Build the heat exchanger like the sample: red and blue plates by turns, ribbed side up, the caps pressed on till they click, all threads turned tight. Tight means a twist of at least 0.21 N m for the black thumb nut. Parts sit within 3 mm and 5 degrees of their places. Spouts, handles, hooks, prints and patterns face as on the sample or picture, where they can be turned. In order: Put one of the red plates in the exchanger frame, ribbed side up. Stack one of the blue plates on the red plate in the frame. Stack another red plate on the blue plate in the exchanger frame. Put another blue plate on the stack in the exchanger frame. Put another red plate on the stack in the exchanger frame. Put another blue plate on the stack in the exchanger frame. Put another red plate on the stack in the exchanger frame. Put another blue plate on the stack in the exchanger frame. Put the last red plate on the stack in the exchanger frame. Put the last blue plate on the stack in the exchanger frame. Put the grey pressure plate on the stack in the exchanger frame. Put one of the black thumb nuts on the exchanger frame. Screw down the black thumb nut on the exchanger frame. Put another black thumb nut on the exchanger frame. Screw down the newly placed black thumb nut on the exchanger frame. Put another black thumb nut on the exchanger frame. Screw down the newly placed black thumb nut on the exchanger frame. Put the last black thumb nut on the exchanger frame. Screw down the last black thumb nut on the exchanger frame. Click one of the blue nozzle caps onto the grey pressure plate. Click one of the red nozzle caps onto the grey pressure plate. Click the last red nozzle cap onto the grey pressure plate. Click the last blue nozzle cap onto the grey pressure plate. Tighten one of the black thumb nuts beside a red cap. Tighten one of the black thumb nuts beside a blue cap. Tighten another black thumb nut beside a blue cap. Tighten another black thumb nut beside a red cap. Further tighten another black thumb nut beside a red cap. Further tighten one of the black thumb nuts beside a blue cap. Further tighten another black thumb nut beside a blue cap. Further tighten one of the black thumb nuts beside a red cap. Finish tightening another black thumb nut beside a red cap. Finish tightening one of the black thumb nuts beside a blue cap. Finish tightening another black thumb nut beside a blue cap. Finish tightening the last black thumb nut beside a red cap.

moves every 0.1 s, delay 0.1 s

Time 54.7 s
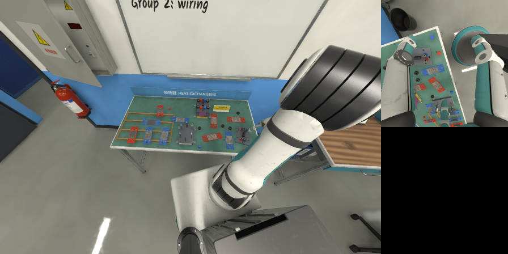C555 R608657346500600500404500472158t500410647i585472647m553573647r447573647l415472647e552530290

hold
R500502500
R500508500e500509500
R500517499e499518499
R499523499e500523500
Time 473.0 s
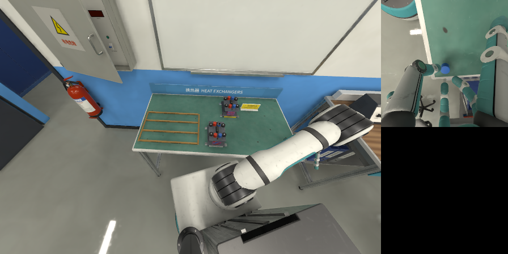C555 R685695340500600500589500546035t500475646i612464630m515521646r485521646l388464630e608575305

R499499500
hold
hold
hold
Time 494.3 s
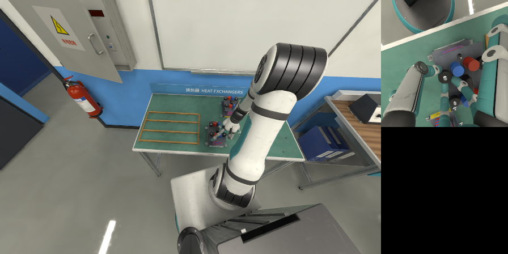C555 R558682365483599496475500597027t500478646i613463629m513518647r488517647l391464633e550537311

Rt500501500m499498499r501499500
R500500499t500511494i498500501m493490494r506491494l497499498
Rt500521486i496501504m487482488r512483487l500501500
Rt500524484i494502505m485480486r514481485l503501503
Rt500519488i494502505m488484489r511485489l506502505
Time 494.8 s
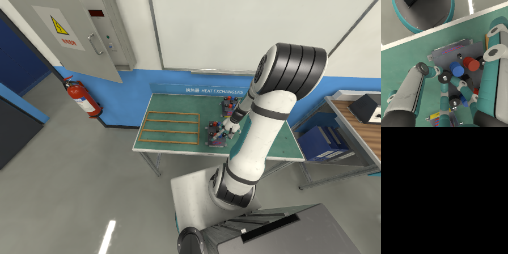C555 R558682364483599496475500597023t500481646i610464631m512516646r489515646l391465633e550537311

Ri494502505l506502505
R500499499500502500500i494502505m489484490l506502505
R500499499500505500500i494502504l506502504
R500499499500512500500i494502504l504501503
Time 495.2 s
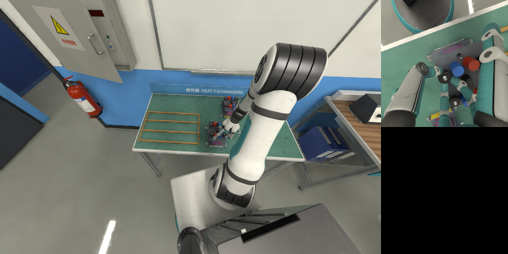C555 R558682365483599496478500597023t500481646i603466637m512516646r489516646l398467638e550537311

R500499498500519500500i494502504r511485490
R500499498500526500500t500521486i493502504m486483487r511483488l503501502
R500499498500530501500t500523484m482481485r511479486l501500500
R499499499500530501500t500526482m479481482r510476484
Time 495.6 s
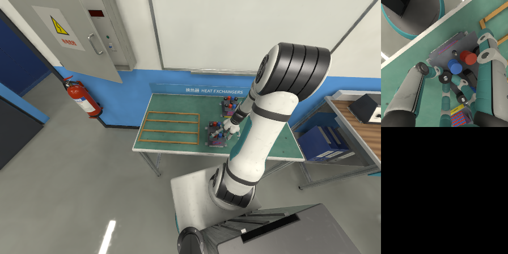C555 R558682364483599501508500600023t500482645i596469642m515514646r493518646l402468641e550536310

R500498499500528500500t500525483i496501502m478482483l501500500
R500498500500523500500i496501502m477484483r507473484l504501502
R500498500500518500500m476484483r506473484l505502503
R501498500500513500500
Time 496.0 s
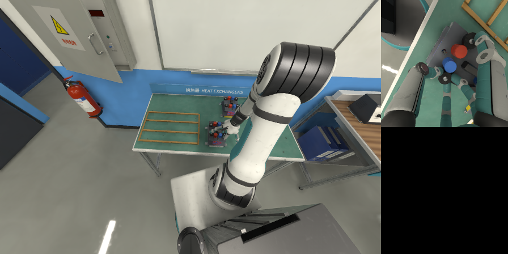C555 R558682364484598507544501590023t500482645i591470644m516513646r494519646l404468642e549535308

R501498500501508500500t501525483i498501501m475485483r506472483l504502502
hold
Rt501525483r505471483
R501498500500501500500t501525483m475485483l503501501
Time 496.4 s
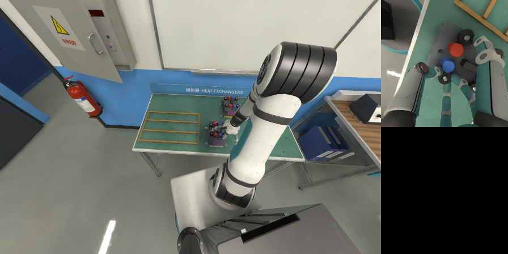C555 R558682364485598509552500586023t500482645i589471645m515513646r494519646l409471644e549535307

Rt501525483m475486483r505471483
Rt502525483m474486483r505471483
Rt501519488m483486487r507478487
R501498500500498500500t500507497m493496497r502492497l499500500
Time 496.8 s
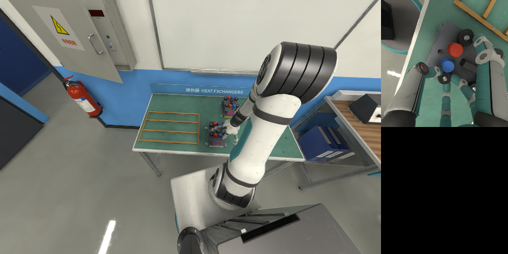C555 R558682364485598509552500585022t500482645i589471645m514513646r493518646l411471645e549535307

R501498500500494500500t500499500m501500500r500501500
R501499500500490500500m500501500
R501499500500488500500t500500499r500501499
R501496499500491500500t500500499m500501499r499501499
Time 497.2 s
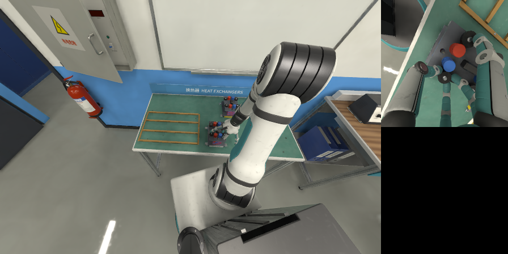C555 R558682364484598507542500591027t500479646i589471645m516514647r492520646l410471645e549535307

R501492499t500498499m501502499r498502499
R500487499t500495500i508497496m503507500r495504501l492497496
R500483500t500497500i512496493m500504500r496501501l488496493
R500481503500499500500t500498501i513496492m499503501r496500501l487495492
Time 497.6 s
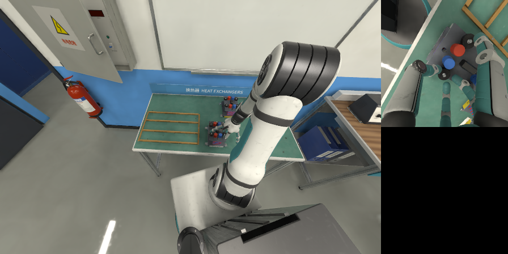C555 R558678364484598506537500593033t500476645i593470644m518518646r489522646l407470644e549534305

R501482509500497500500t500500501i512496491m498501500r497498500l489496492
R502489524500492500500i512496491r498499500l489496491
R503497538500488500500i510497493m499501500l491497492
R504503540500488500500i507498495l493498494
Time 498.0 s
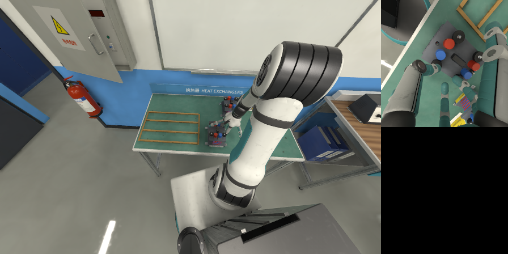C555 R559672372484599505529500596034t500475646i608465633m516520646r486521646l393465634e548533304

R503505534500490500500r499500500
R502509520500494500500
R501511507
R500507500i501500499
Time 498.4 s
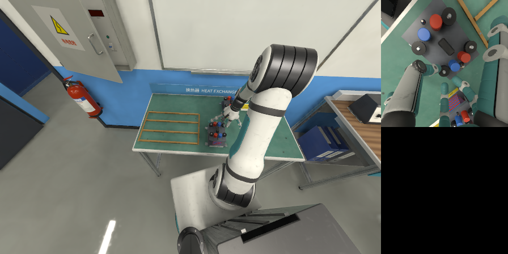C555 R560675384483599502517501599035t500475646i612464630m515520646r485521646l387463629e550539315

R500502499501500500500
hold
hold
R500504500
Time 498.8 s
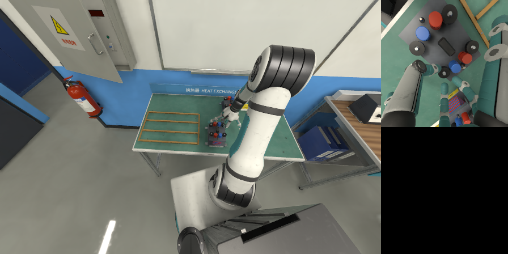C555 R560677384483599503517500599035t500475646i613464629m515520646r485521646l387463629e550540316

R500508500
R500509499
R500508499m499500500r500499500
R500506499
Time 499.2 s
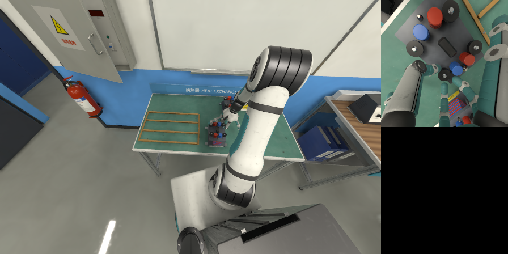C555 R560680384483599503517500599035t500475646i613464629m515520646r485521646l387463629e551541318

R500503499t500501500m499499500
R500501499t500504500m497496500r503497500
hold
Rt500504500m497496500r503497500
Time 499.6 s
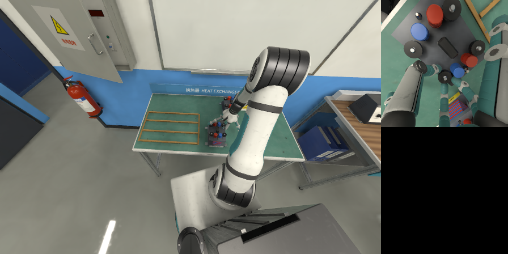C555 R560682384483598503517500599030t500477646i613464629m513519647r486519646l387463629e551542320

Rt500504500m497496500r503496500
Rt500499500m500500499
Rt500505498m497495498r502496498
Rt500516491i495501504m491487492r508489492l504501504
Rt500522487i494502505m488483489r511485489l506502505
Ri494502505l506502505
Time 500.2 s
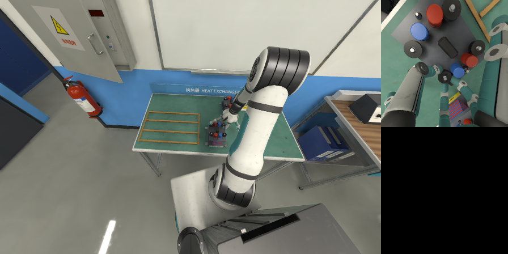C555 R560682384483599503517500599024t500480646i612464630m512516647r489516646l388464629e551542320

Ri494502505m488484489r510485490l506502505
Ri494502505l506502505
Ri494502504l506502505
R501498499500502500500i494502504l506502504
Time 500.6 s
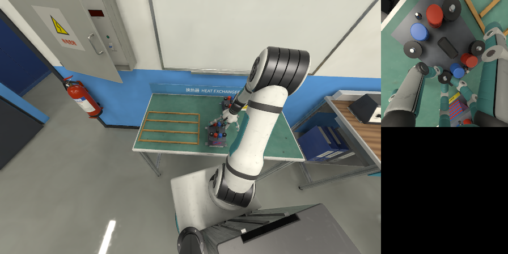C555 R560682384483598503517500599023t500481646i605466636m512516646r489516646l395466636e551542320

R501499499500505500500i494502504l506502504
R501499499500512500500i493502504l505502503
R500498498500520500500i493502504l505502503
R500499498500527500500t500521487i493502504m487483488r511484489l505501503
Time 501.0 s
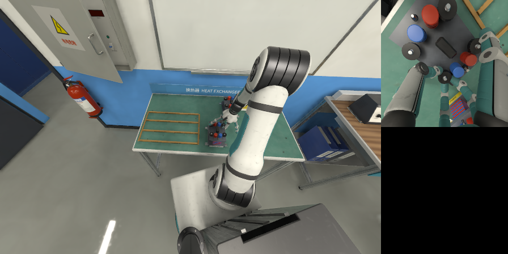C555 R560682384483599504526500597023t500481646i597468641m512516646r489516646l402468641e551542319

R500499498500531500500t500524485i494502503m485481486r512482487l504501502
R500498498500531500500t500523486m485482487r511482488l503501502
R500498499500528500500t500520488m486485488r509485490l502501501
R500498499501523500500l502501501
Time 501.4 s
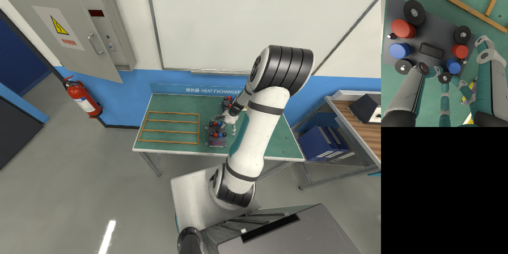C555 R560682384487599511564500577023t500481646i590471645m513515647r490516646l407470644e550540317

R500499499501518500500t500521487m485484487r509483489l501500500
R500499500500513500500t500524485m483482485r510481487l501500500
R500498500500508500500t500526482m481480483r512479485l501500500
Rt500527481m480479482r512478484l502501501
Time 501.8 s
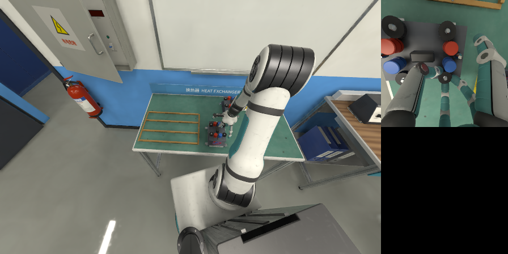C555 R560682384490599514583500556023t500481646i589471645m513515647r490516646l409470644e549539316

Rm480480482
hold
hold
R501498500500498500500t500514492m489489492r506488493
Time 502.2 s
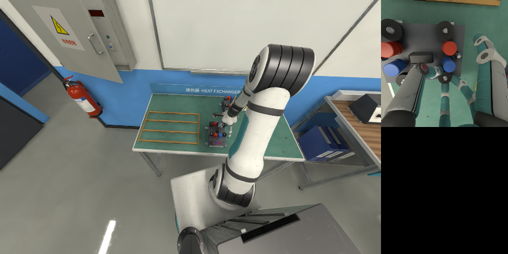C555 R560682384491599515584500554022t500481645i589471645m513515647r490516646l411471645e549539316

R501498500500494500500t500499500m500499500r500499500
R501498500500489500500m501500500r500501500
R501499500500484500500m501501500r500501500
R501499500500471500500t500501499r500501499
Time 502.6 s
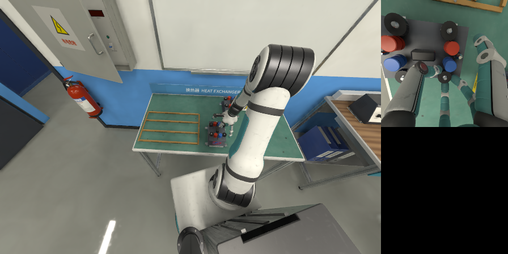C555 R560682384489599513577500564026t500478646i589471645m514516647r489517646l411471645e549539316

R501499500500458500500t500500499m501501499
R501500500500457501500t500496499i502499499m503504500r497504500l498499499
R500499500500463501500t500498500i511497494m500502500r498501501l489496494
R500499499500476500500t500497500m501503500r498502500
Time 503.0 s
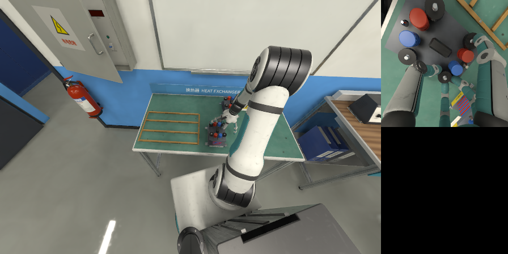C555 R560682384483598505531500595031t500476645i590471645m516518647r488519646l410471645e551541319

Rt500498501i521493485m498500500r498500501l479493485
Rt500502501m496497500r501497500
hold
Rt500504500m496496500r503496500
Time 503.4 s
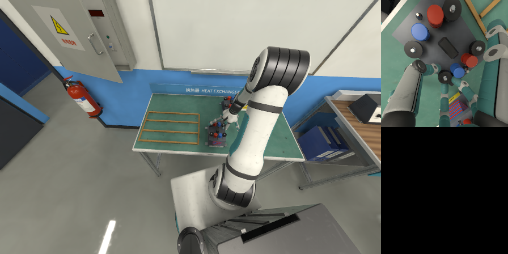C555 R560682384483598503517500599031t500476646i610464631m514518647r487519647l390464631e551542320

Rt500505500m500500499r503496500
Rt500505500m500500499r503496500
Rt500501499m498497498r501498499
Rt500512493i497501503m491488493r507490493l502501502
Rt500520487i495502505m486482489r511484488l505502505
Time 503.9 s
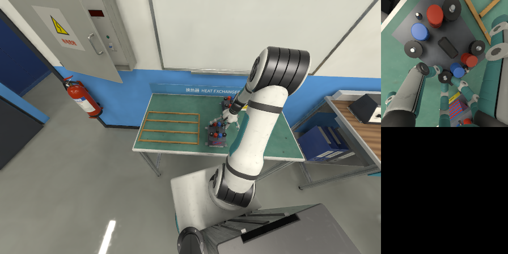C555 R560682384483598503517500599026t500479647i613463629m513518647r488517648l387463629e551542320

Rt500521487i494502505m487482488r512483488l507502506
Rt500521487i494502505m487482488r512483488l506502505
R500499499500501500500t500522486i494502505m487481487r513483487l506502505
R500499499500503500500t500524484i494502505m485479485r514481485l506502505
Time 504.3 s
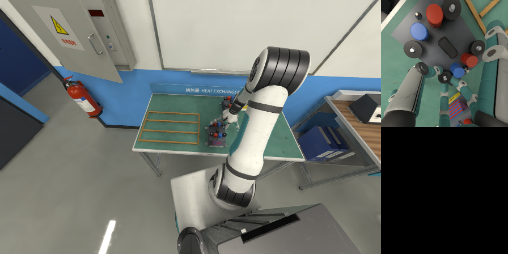C555 R560682384483598503517500598023t500481646i607465634m511516646r489515646l393465635e551542320

R500499498500510500500t500525483i494502504r515480485l506502505
R500499498500518500500t500526482i494502504m484479484r515480484l504501503
R500499498500525500500i494502504m483478483r514479484
R499498499500530500500i493502504m481479483r512478484
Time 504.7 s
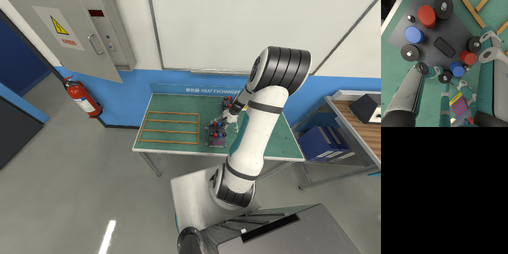C555 R560682384484599505532500595022t500481645i600468640m513515646r491516646l399467640e551541319

R499498499500531500500
R499498499501530500500m478480482r510477484
R499498500501526500500i496501502r509477485
R499498500500521500500
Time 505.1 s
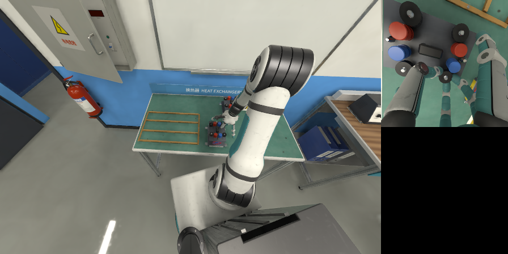C555 R560682384487599512569500573022t500481645i593470643m516514647r494517645l400467640e550540317

R499498500500515500500i497501501m476482482r507475485
R500498499500510500500
R501498499t501525483i498501501m476484483r507473483
R501498499500502500500
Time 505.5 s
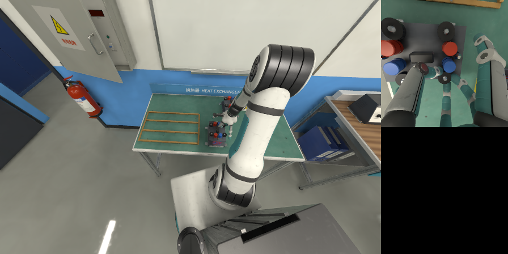C555 R560682384490599514583500555022t500481645i590471645m515512646r494518646l400467640e549539316

hold
Rt501525483m475485483r505472483
Rt501523485m479484484r508475484
R501498499501499500500t501511494m490493494r504489494
R501498499501496500500t500499500m500500501r501500500
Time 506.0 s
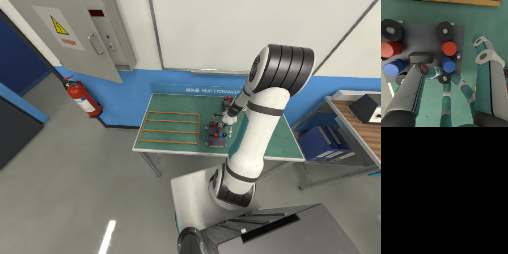C555 R560682384491599514584500555022t500481645i589471646m515512646r494518646l400467640e549539316

R501498500500492500500m500501500r499500500
R501499500500488500500r499500500
R501497499500490500500t500500499m500501499r499500499
R501493499t500499499m501502499r499502499
